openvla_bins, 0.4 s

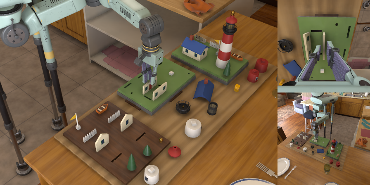R 45 -55 1389, 0 74 68, -75 -44 49, 17. Base. Camera 996, 0 -74 -68

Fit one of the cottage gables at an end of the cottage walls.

101 150 70 128 128 128 42 128 128 128
